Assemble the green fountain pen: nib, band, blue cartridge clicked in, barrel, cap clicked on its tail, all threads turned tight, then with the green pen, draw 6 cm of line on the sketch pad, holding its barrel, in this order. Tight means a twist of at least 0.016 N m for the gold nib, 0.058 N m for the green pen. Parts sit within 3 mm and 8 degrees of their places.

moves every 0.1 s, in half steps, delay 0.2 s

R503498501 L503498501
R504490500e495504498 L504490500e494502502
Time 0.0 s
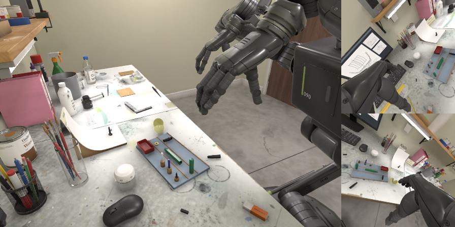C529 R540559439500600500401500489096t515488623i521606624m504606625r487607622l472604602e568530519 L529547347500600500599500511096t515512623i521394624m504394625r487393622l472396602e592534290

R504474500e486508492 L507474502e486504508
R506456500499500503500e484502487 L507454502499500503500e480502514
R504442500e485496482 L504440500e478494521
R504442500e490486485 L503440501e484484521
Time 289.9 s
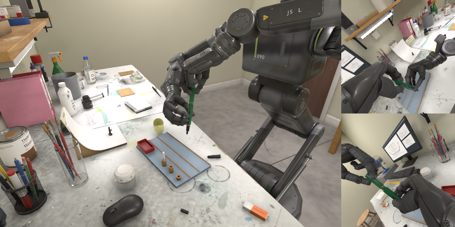C529 R512587405566521428427496432011t515532624i521557626m504558625r488557622l472554609e509578533 L515563401490599511600510500006t516465625i524444625m507444626r490457556l478458551e612503357

L503504501
L503500501
hold
hold
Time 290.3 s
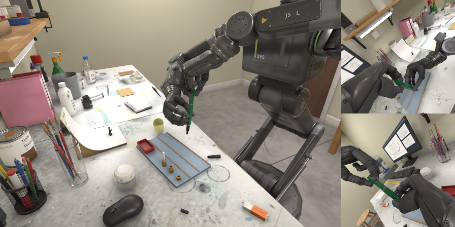C529 R512587405566521428427496432011t515532624i521557626m504558625r488557622l472554609e509578533 L515565401490599511600510500006t516465625i524444625m506444626r490457556l478458551e612504357

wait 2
Lt500494498i499502499m500503499
Lt500499500i500501500m500501500
Lt500501500i500499500m500499500
Lt500502500i500498500m500498500
Lt500502500i500497500m500498500
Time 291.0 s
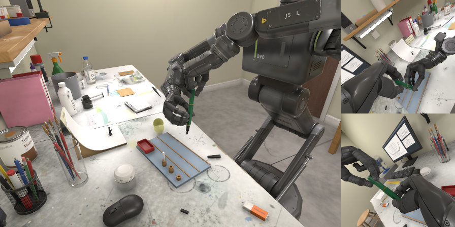C529 R512587405566521428427496432011t515532624i521557626m504558625r488557622l472554609e509578533 L515565401490599511600510500008t515467625i524443626m507444626r490457556l478458551e612504357

Lt500502500i500497500m500497500
Lt500507500i500492500m500491500r500502504l501502502
Lt500506500i500492500l500501503
Lm500493499r500502507l501502506
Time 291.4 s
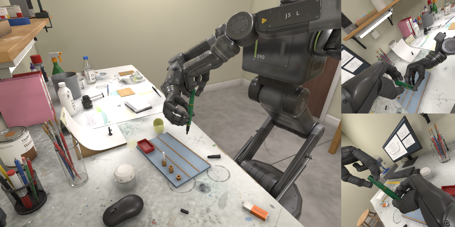C529 R512587405566521428427496432011t515532624i521557626m504558625r488557622l472554609e509578533 L515565401490599511600510500013t515469625i524440626m507441626r490457556l478458551e612504357

Lt500501499r500500504l500501504
Lr500500504
Li499500500r500500502l500500502
Lr500500502
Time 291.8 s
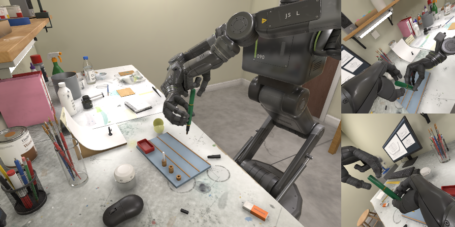C529 R512587405566521428427496432011t515532624i521557626m504558625r488557622l472554609e509578533 L515565401490599511600510500026t515474624i524433626m507432625r490459562l478460556e612504357

Lr500500502
Ll501500501
Lr500501501l501500501
Lr500501501
hold
L504488499
L504476499
L505464496e508482505
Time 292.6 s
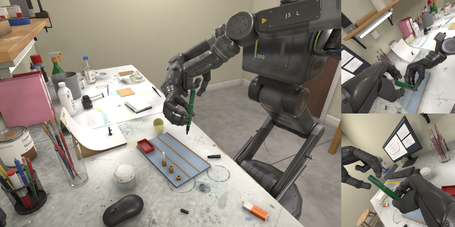C529 R512587405566521428427496432011t515532624i521557626m504558625r488557622l472554609e509578533 L515565401490599511600510500026t515474624i523433626m507432625r490460566l479460559e612504357

L505460496
L507450495
L507446495
L505458496
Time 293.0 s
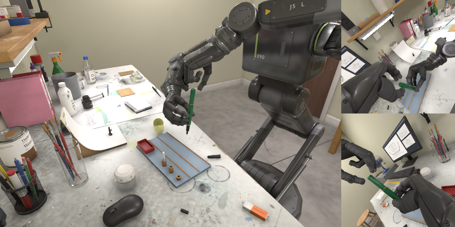C529 R512587405566521428427496432011t515532624i521557626m504558625r488557622l472554609e510578533 L516559400490599511600510500026t515474624i523433626m507432625r490460566l479460559e613501358

L504480499499500498500
hold
L503498501
hold
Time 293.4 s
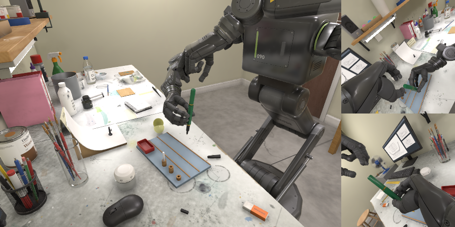C529 R512587405566521428427496432011t515532624i521557626m504558625r488557622l472554609e510578533 L516552400491599511600509500026t515474624i523433626m507432625r490460566l479460559e615499358

Lt504498501i501495500
Lt527485498i502475500m500486504r500501505l500500501
Lt547466485i503453493m500458503r498491535l500501514
Lt546449468i502437477m499430488r493448554l493480540
Rt501520493m500493496 Lt522442457m498434476r492404531l481438539
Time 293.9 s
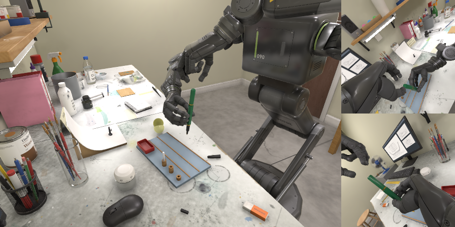C529 R512587405566521428427496432011t515532624i521557626m504558625r488557622l472554609e510578533 L516552400491599511600509500028t523471625i524426626m507429626r490460567l479460559e615499358

Lt495452462i500474482m498460478r494405497l480418511
Lt486470476i500491492r498442477l485439489
Lt489487491i500493493m499493492l497475485
Lt495497499r500495494l501492492
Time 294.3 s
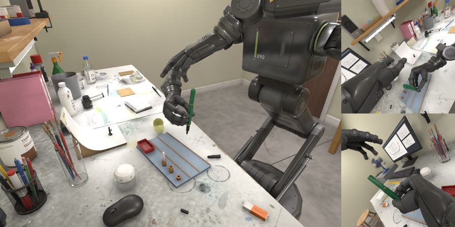C529 R512587405566521428427496432011t515532624i521557626m504558624r488557622l472554609e510578533 L516552400491599511600509500034t568408583i526364604m505354610r482375614l462406604e615499358

Rt502527489i499484493m500492496r500498499 L501504504501510508500
Rt502528489 L499514509505528519500t499500501m500498499
L499524513509544529500
L497526516510550533500
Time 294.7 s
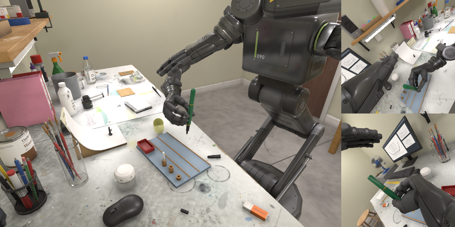C529 R512587405566521428427496432010t515532624i521557626m504557624r488557622l472554609e510578533 L516553400490599511599510498029t556396574i526357598m504347602r482355598l460378586e615500357

L497526516510552533500
Rt503529488 L496526517510552533500t501500500
L495528515510552533500
L495528515511550534500
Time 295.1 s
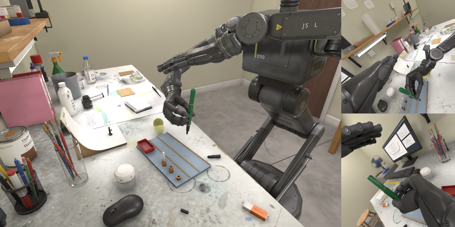C529 R512587404566521428427496432010t515532624i521556626m503557624r488557621l472554609e509578533 L515557403476595522591530470030t556396574i526357597m504346602r482355597l460377586e618515350

L495528515511550534500t499500500
L495528515511552534500t498499500
L496530512509544529500e474596521
L496534512505526519500t499500500
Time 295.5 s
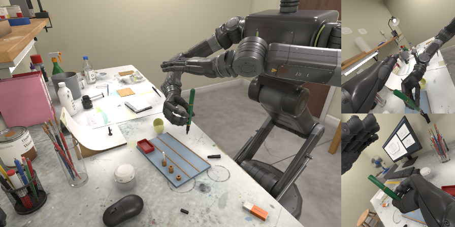C529 R512587405566521428427496432010t516532624i521557626m503557624r488557621l472554609e509578533 L513562407467586538568550446030t558397574i526357597m504346602r482355597l460377586e617540348

L497532510501510508500
L499530509
L500522504
hold
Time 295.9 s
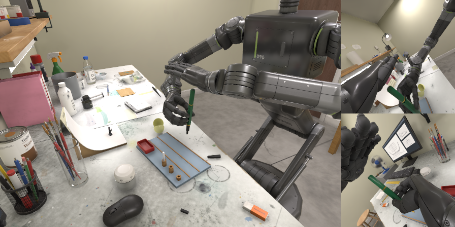C529 R512587405566521428427496432010t516532624i521557626m503557624r488557621l472554609e509578533 L512568409464580548548560436030t556396574i526357597m504346602r482355597l460377586e613554351

L501504502t499499500
hold
hold
hold
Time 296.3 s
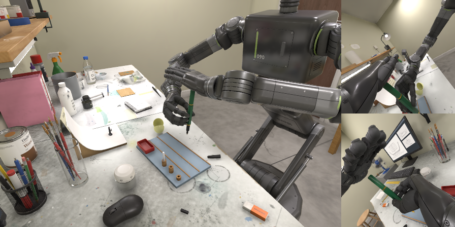C529 R512587405566521428427496432010t516532624i521557626m503557624r488557621l472554609e509578533 L512572409464580548548560436030t556397574i526357597m504346602r482355597l460377586e613556351

Lt501500500
hold
Rt501529488i499484493r500499500
hold
Lt498499500
hold
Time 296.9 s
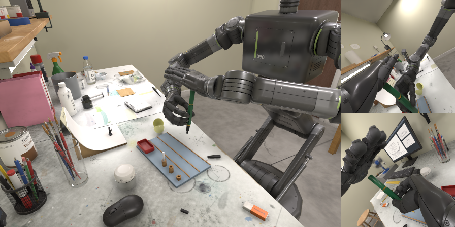C529 R512587405566521428427496432010t515532624i521557626m503557624r487557621l472554609e509578533 L512572410464580548548560436030t557396574i526357597m504346602r482355597l460377586e613556352

hold
L501510502t500501500
L499524503t501501500
L499530503t501500500
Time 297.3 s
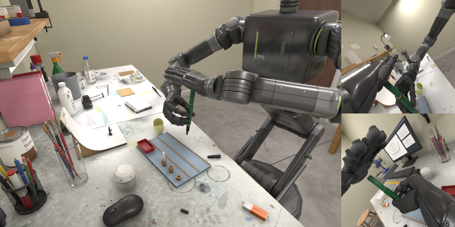C529 R512587405566521428427496432010t515532624i522556625m503557624r487557622l472554609e509578533 L512572410464580548548560436029t555396574i526357597m504346602r482355597l460377586e613556352

L501526502
L501516502
Lt499500500
hold
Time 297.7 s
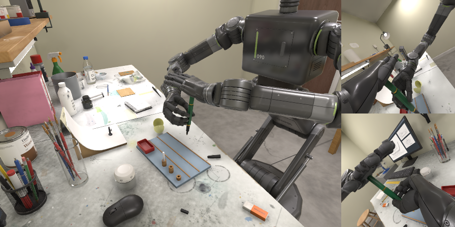C529 R512587405566521428427496432010t515532624i522556625m503557624r487557622l472554609e509578533 L511577410464580548548560436029t556396574i526357597m504346602r482355597l460377586e613559352

hold
L503502501
L503508501
L501512502
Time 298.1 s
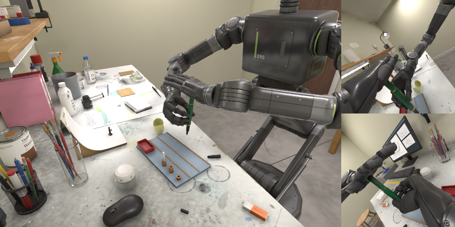C529 R512587405566521428427496432010t515532624i522556625m503557624r487557622l472554609e509578533 L511578410464580548548560436029t555396574i526357597m504346602r482355597l460377586e613559353

L501514504
L501516504
L501518504
R502492499498500501500t504529488m501493497r501497499 L501520504e497506503
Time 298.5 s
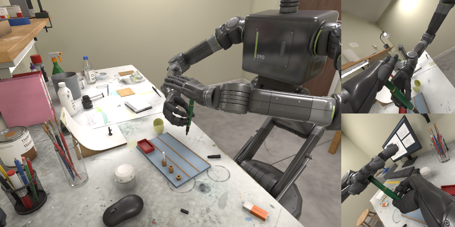C529 R512588405566522428427497432010t514532624i522556625m503557624r487557622l472554609e509578533 L511579410464580548548560436029t555396574i526357597m504346602r482355597l460377586e613560353

L501524504
L501526504
L501528504
Rm501494498r500496498 L501528504
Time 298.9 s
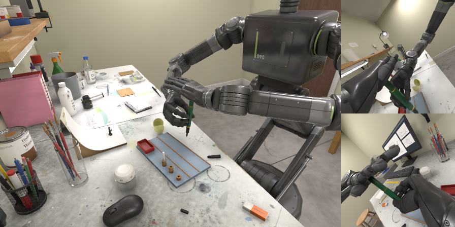C529 R512588405566522428427497432010t513532624i522557626m504558624r488558622l472554609e510579533 L511581410464580548548560436029t555396574i526357597m504346602r482355597l460377586e612560353

L501530504
hold
hold
hold
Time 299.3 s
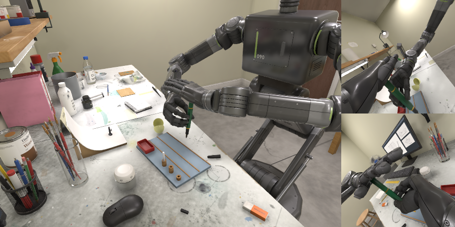C529 R512588405566522428427497432010t509533624i522557626m504558625r487558622l472554609e510579533 L511582411464580547548560436029t555396574i526357597m504346602r482355597l460377586e612561353

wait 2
L503514503
L504506500
L504498500
L504494500
